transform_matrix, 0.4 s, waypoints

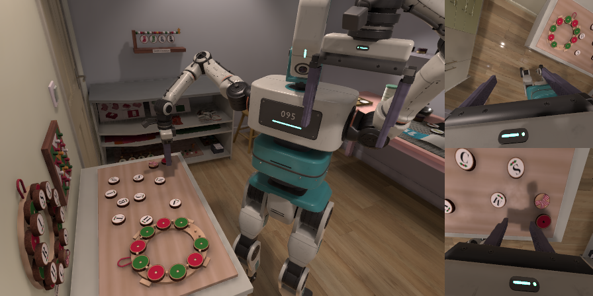R 189 -526 85, 0 1 -100, -61 -79 0, 61. L 395 195 536, 0 0 -100, 0 -100 0, 128. Base. Camera 905 262 745, -72 -49 -49, -57 82 4
right matrix: 0.794 -0.609 -0.002 0.189 -0.608 -0.794 0.007 -0.526 -0.006 -0.004 -1.000 0.085; gripper: 0.061
left matrix: 1.000 0.001 0.000 0.395 0.001 -1.000 -0.002 0.195 0.000 0.002 -1.000 0.536; gripper: 0.128
base: 0.000 0.000 0.000

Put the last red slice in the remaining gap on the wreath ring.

right matrix: 0.839 -0.543 -0.006 0.144 -0.543 -0.839 0.003 -0.585 -0.006 0.000 -1.000 0.067
left matrix: 1.000 0.001 0.000 0.395 0.001 -1.000 -0.001 0.195 0.000 0.001 -1.000 0.536
